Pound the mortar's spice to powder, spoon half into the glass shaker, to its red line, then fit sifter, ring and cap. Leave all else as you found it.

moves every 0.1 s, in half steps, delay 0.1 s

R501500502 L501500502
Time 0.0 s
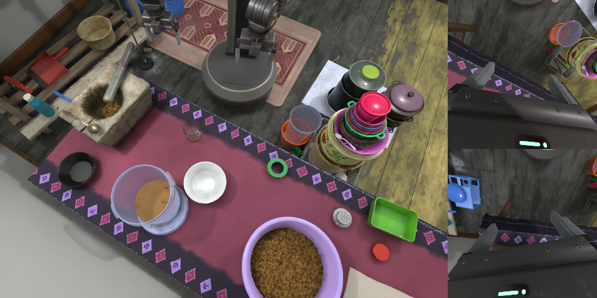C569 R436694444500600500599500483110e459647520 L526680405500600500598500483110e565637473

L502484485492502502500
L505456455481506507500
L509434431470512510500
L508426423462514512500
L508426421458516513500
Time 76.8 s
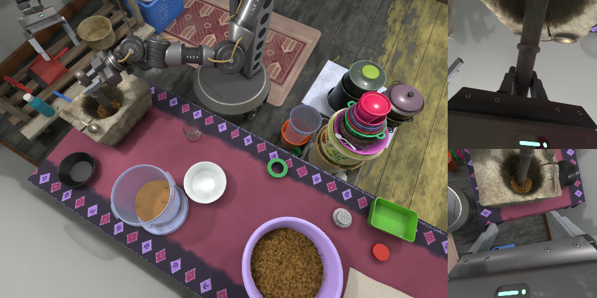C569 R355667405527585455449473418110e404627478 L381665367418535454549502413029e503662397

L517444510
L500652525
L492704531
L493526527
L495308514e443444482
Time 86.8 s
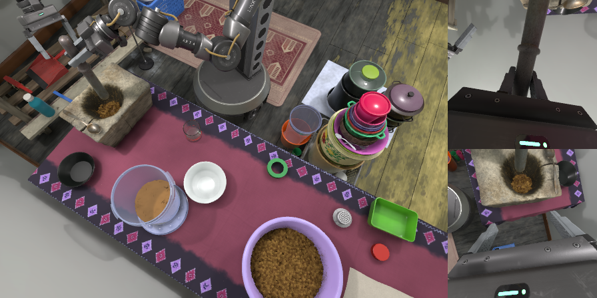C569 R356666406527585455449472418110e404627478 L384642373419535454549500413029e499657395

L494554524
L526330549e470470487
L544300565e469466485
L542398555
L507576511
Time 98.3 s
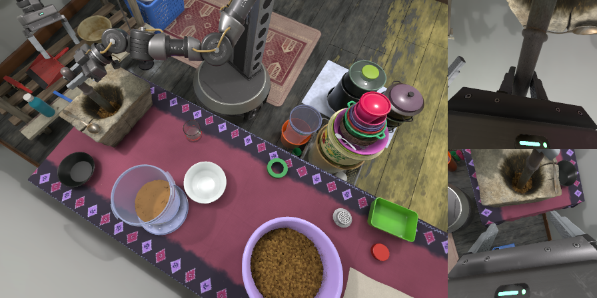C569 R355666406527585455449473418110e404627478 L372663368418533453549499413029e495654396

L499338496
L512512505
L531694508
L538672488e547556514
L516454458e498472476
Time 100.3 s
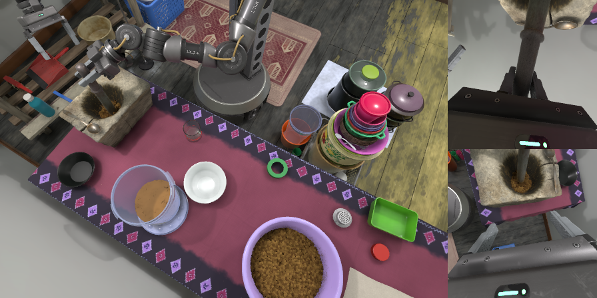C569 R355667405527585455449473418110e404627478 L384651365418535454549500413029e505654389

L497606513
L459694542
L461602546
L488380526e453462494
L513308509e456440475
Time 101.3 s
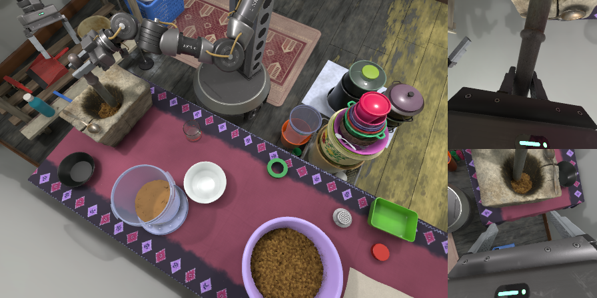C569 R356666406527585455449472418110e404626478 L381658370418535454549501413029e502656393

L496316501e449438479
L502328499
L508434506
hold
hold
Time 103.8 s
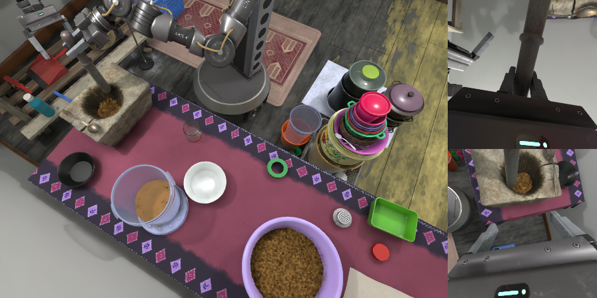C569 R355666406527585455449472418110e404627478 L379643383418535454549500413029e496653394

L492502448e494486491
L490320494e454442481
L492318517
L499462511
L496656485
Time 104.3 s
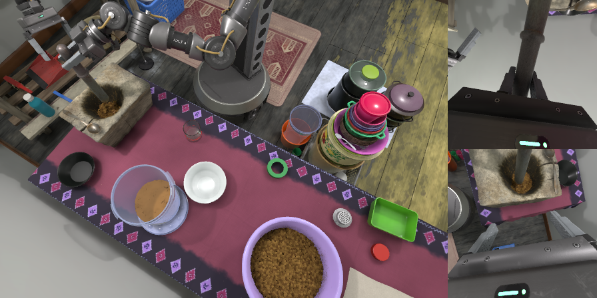C569 R355667405527585455449473418110e404627477 L376642374418534453549499413029e495649391

L491706467
L477526492e474490511
L458336536e425430499
L448320553
L471440539
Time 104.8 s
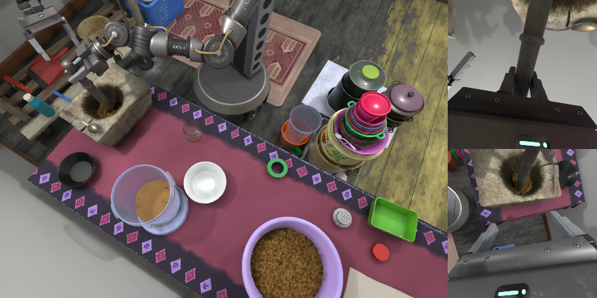C569 R355667404527585455449473418110e404627478 L370653373419535454549499413029e493650394

L522636498
L559688459e566566501
L551530457e540516479
L512324484e480446470
L490318503e458440482
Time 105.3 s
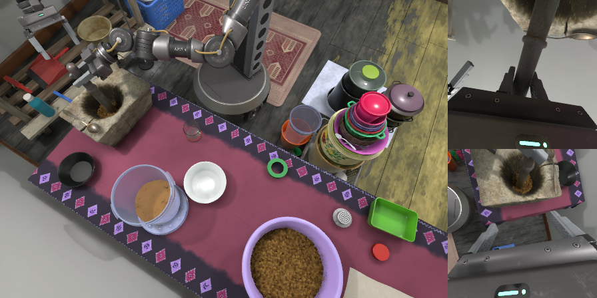C569 R355667405527585455449473418110e404627478 L374663371419535453550498413030e496653394

L499442504
L519644493
L525698470
L498534463e492494500
L459328472e431412481
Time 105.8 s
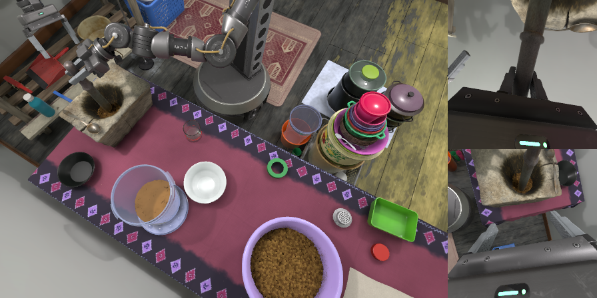C569 R355666406527585455449473418110e404627478 L374664369418534454549501413030e498654394

L439316481e415402492
L462442498e449456510
L522638519e523554523
L567688526e565590518
L563526518e545532490
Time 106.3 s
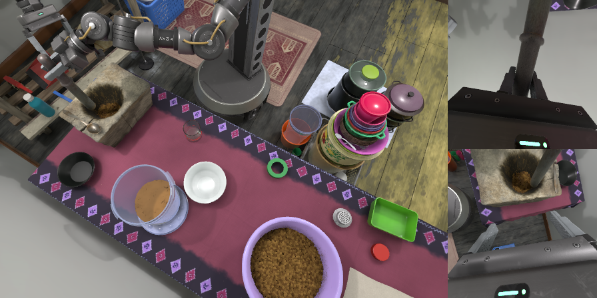C569 R355666406527585455449473418110e404627478 L366651365418534454549500413029e489645393

L526328503e490452470
L503314497
L507444504
L524644512
L538704502e550572524
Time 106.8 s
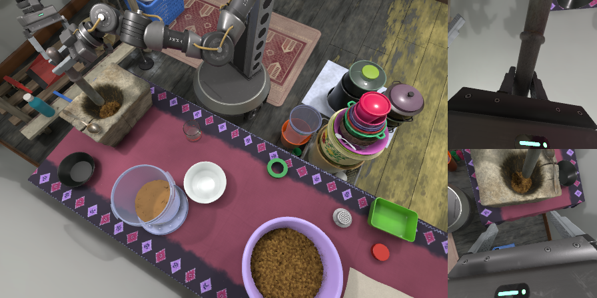C569 R355666406527585455449473418110e404627478 L373642366418535454549500413029e494646390

L530532473e520504489
L512332443e476426457
L498320432e462418460
L498442463e478466489
L503636526e508550531
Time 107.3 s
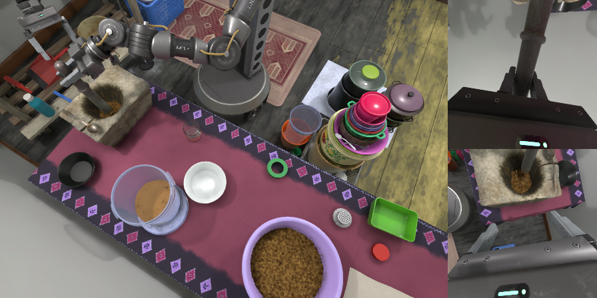C569 R355667405527585455449473418110e404627478 L377643358418535454549500413029e498645386

L507684566e517576549
L510524561e501524518
L516332521e475452478
L515318496
L516446504
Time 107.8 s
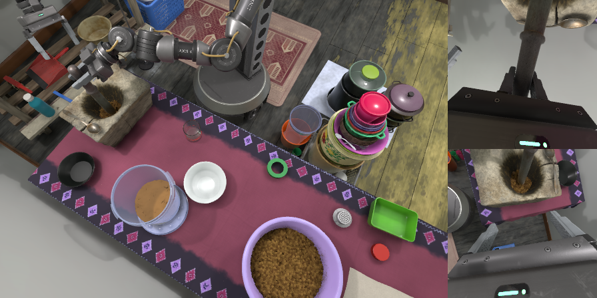C569 R355667405527585455449473418110e404627478 L377652365419535454549500413029e500650389

L509648527
L511706534e533568537
L533558514e530524502
L553352482e508460461
L559314464e505454457
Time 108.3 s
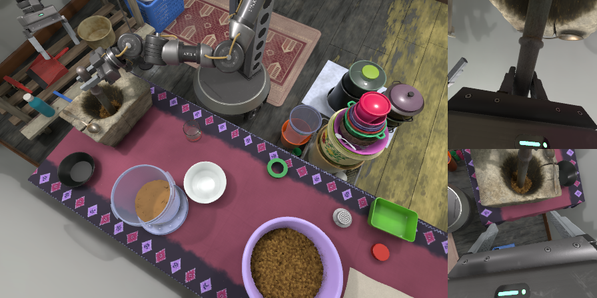C569 R355666406527585455449473418110e404627478 L380665369418534454549500413029e504656391

L553384467e510474475
L515544496e518514504
L466656521e497538534
L446682537e470542551
L467500530e459494517
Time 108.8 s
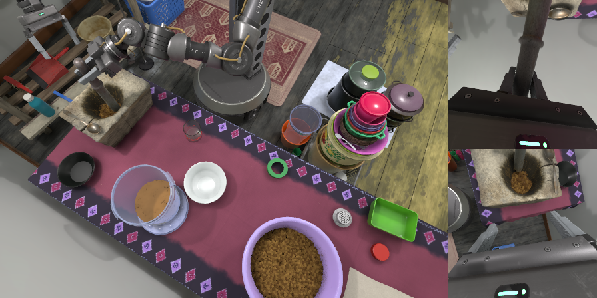C569 R356666405527585455449473418110e404627478 L386656364418535454549501413029e507654388

L498322517e450446484
L514304507e459446478
L513422511e480478495
L493612520e509528516
L472716520e505550542
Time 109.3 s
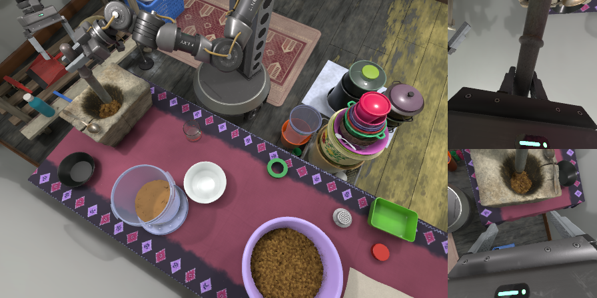C569 R355666405527585455449473418110e404627478 L382642369419535454549500413029e500650389

L476596513e486518524
L488354501e456452489
L500292500e451438478
L504354501e464456489
L508464508
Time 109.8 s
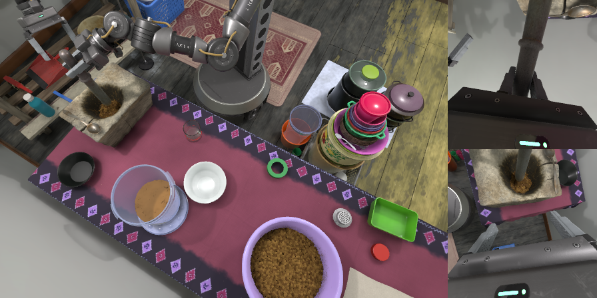C569 R355667405527585455449473418110e404627478 L377644369418535454549500413029e497649390

hold
hold
L552494534
L590512559
L558598540
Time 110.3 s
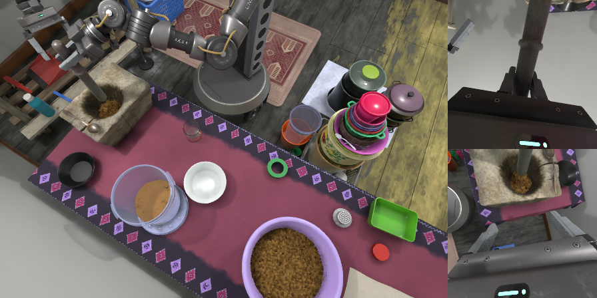C569 R355667405527585455449473418110e404627478 L379641371418535454549500413029e498650390

L490690492e521534517
L452652469e483512521
L465442487e456470499
L489300511e444442486
L507316519e454452490
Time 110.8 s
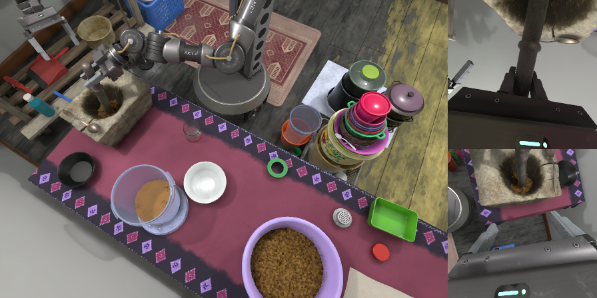C569 R354668405527585455449473418110e404627478 L380663372419535454549500413029e503655391

L507480517
L485656500
L472712487
L479540514e479502516
L493334560e449456497
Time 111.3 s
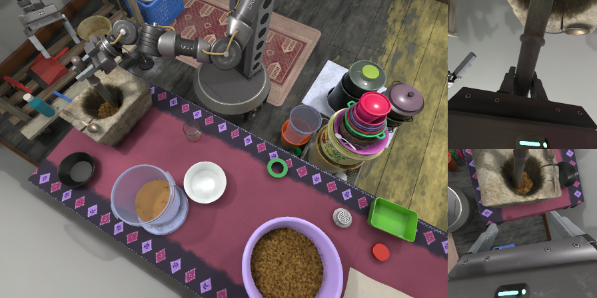C569 R355666406527585455449473418110e404627478 L377664372418534453550500413029e500655393

L503310580e448456499
L507426558e472482505
L507624496e522528506
L507698434e541542506
L505550434e515506494
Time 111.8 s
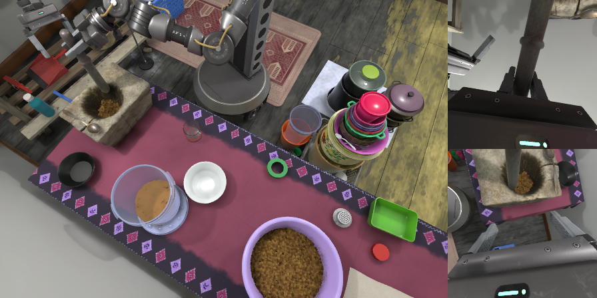C569 R355666406527585454449472418110e404627478 L376649383418534453549499413030e496650392

L494344479e466450482
L492302517e451444488
L498420515
L502624491
L498714463
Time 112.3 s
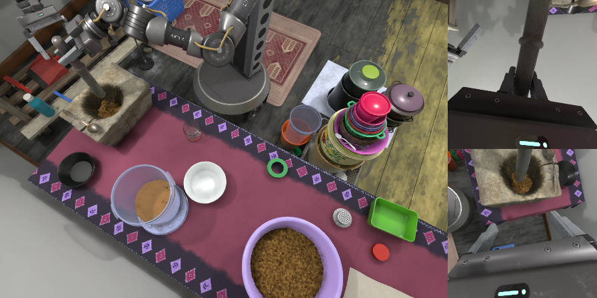C569 R355666406527585455449472418110e404627477 L375642375419535454549500413029e494647390

L482564478e483500513
L454334514e425426499
L442308545e411420509
L461420539e443462519
L516622506e521542515
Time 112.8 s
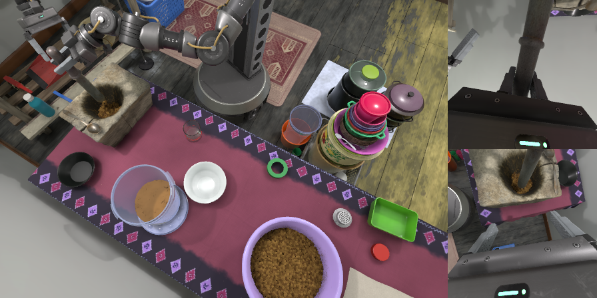C569 R355667405527585455449473418110e404627477 L367643373418535454549500413029e488643392

L563698471e567574503
L562554463e550526478
L521332484e490450470
L495302505e462438481
L498422509e478474496
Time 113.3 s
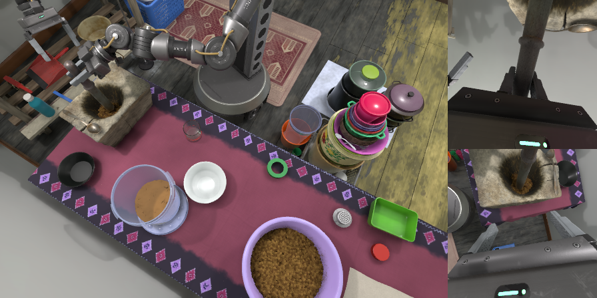C569 R355667404527585456449473418110e404627477 L373653369419535454549500413029e495648390

L518632497e528544513
L530712473e543566522
L510558460e504504501
L469328461e442418478
L450306468e422404486
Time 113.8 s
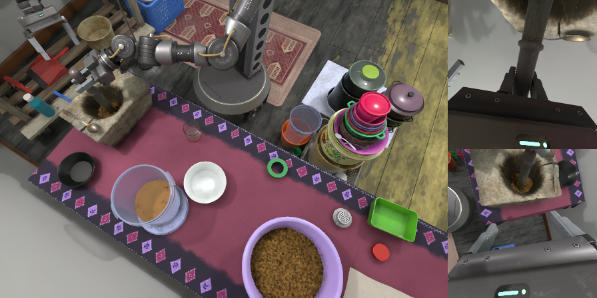C569 R355667405527585455449473418110e404626478 L375665366418535454549501413029e498651391

L460426488e446450506
L515624517e513548524
L557694534e555592527
L560546531e545542496
L529330509e494456471
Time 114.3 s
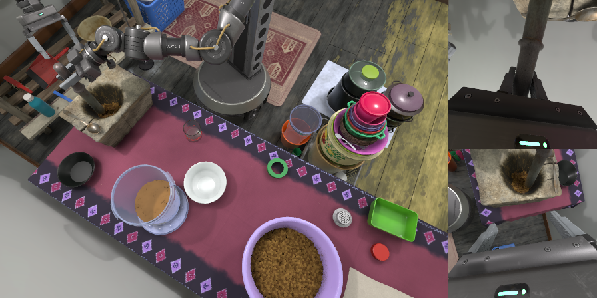C569 R355667406527585455449473418110e404627478 L371664365419536454549500413029e495649392

L507302496e472436472
L507428502e486476493
L519634516e527548517
L534712510e545574527
L535560482e528518495
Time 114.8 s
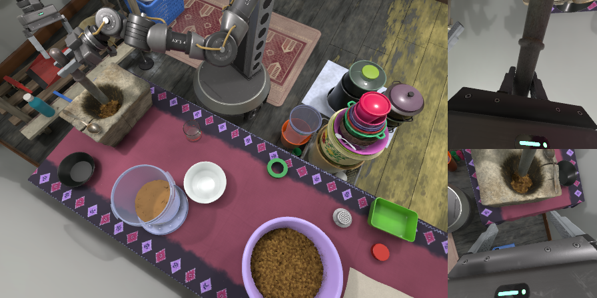C569 R355666406527585455449473418110e404627478 L375649367418534454549501413029e497647388

L523330448e491438457
L518304435e479422454
L509422458e487462483
L498618517e503542528
L492692562e502574553
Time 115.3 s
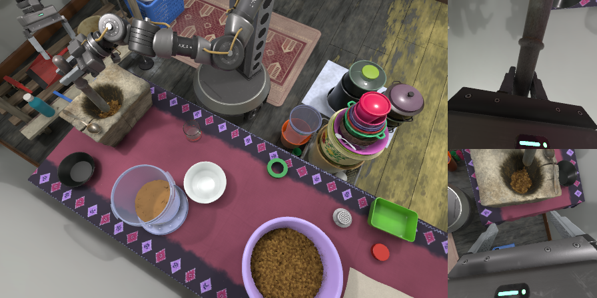C569 R355666406527585455449473418110e404627478 L380643357418535454549500413029e501644383

L499538565e490526525
L507334527e471454483
L518300499e469438471
L518418506e485478492
L506620523e516540521
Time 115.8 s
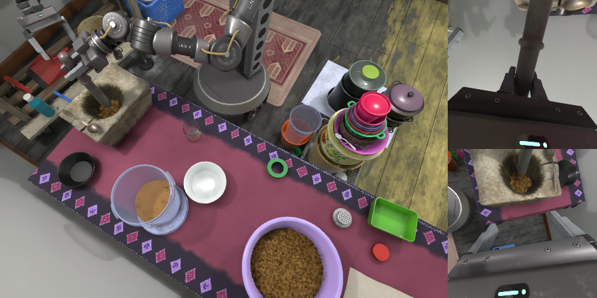C569 R355667405527585455449473418110e404627478 L379643365419535454549500413029e499646386

L499720533e522570542
L521604523e524536514
L546376500e515474471
L566300482e511454458
L563348479e511470472
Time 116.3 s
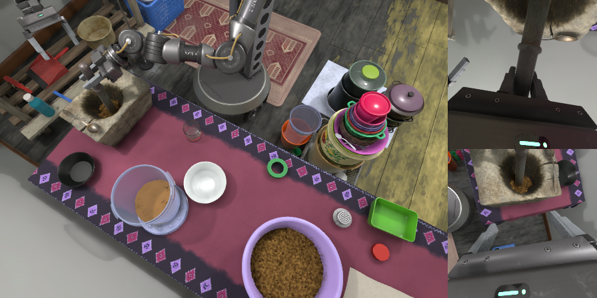C569 R354667405527585455449473418110e404627478 L383660369419536454549500413029e506653387

L539480490e520502490
L487606506e508526514
L446686516e478540543
L448624522e459524542
L477420521e453472504
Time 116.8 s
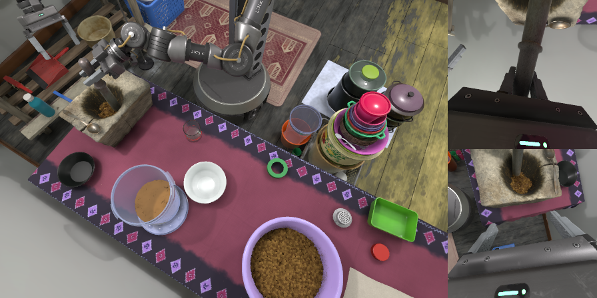C569 R355667405527585455449473418110e404627478 L385662367418535454549501413029e508654387

L506292513e453440478
L511314510e460448482
L508462514
L484636517
L470712512
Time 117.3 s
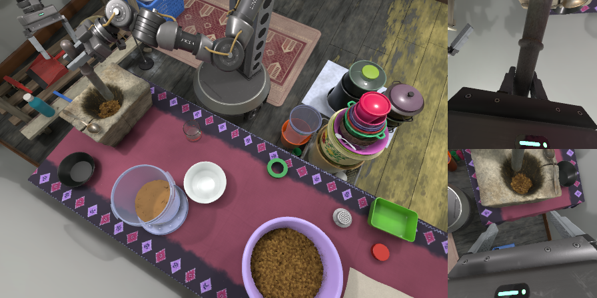C569 R355666406527585455449473418110e404627478 L383643370419535454549500413029e501649387

L478568504e480508518
L491336498e456444483
L502292499e456436476
L505366503
L508470506
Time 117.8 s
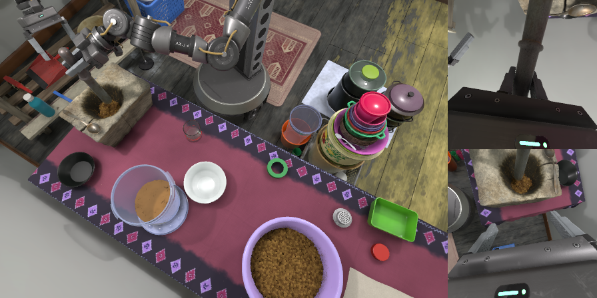C569 R355667405527585455449473418110e404627478 L377643370418535454549500413029e497647388

hold
hold
L545494544
L576512575
L551600551
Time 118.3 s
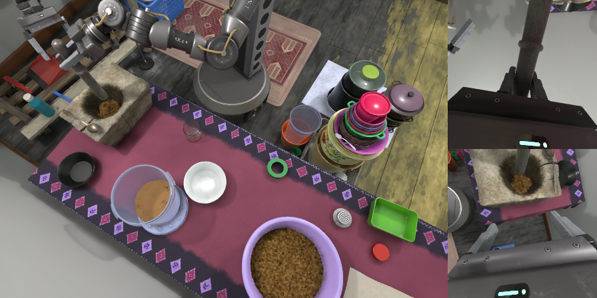C569 R355667405527585455449473418110e404627477 L379641372418534453550500413029e498647388

L491690490e519532516
L462650458e488512518
L469446477e462470498
L489298507e448442485
L504316522
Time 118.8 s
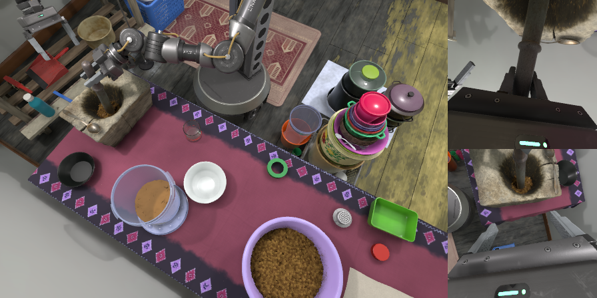C569 R354668405527585455449473418110e404627478 L380663372419535453550499413029e503652388

L504486515
L484666494
L474706480e502542532
L478528512e475498515
L484328558e444450500
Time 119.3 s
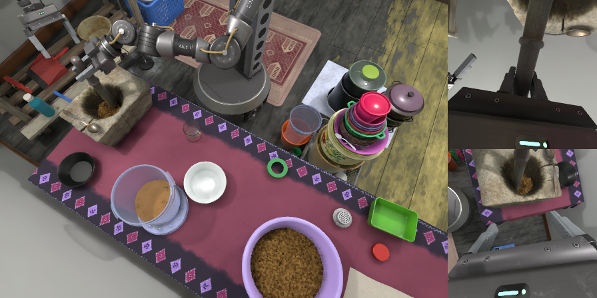C569 R355666406527585455449473418110e404627478 L377665373418534453550500413030e500652390

L490314579e441454505
L499442552e470484510
L511640489e525534508
L519694433e546544502
L517536440e520504489
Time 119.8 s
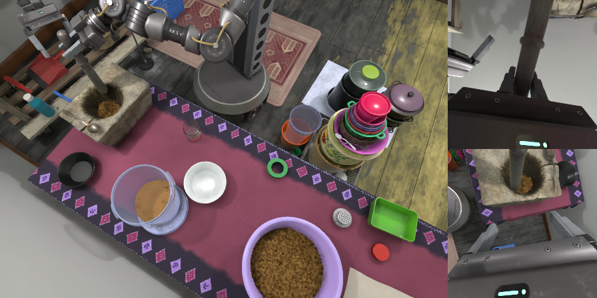C569 R355666407527585454449472418110e404627478 L374650382418534453549499413030e494647390

L500324484e472446479
L493306512
L499442511
L505648488
L502704462e521550523
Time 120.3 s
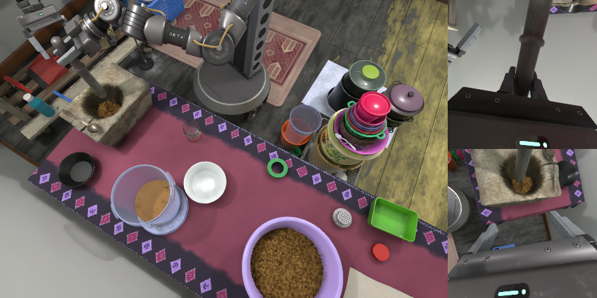C569 R355666406527585455449472418110e404627478 L374642375418535454549500413029e495644388

L481536474e478492510
L450326507e425422499
L438310531e414420511
L462436529e447466518
L524638506e525550516
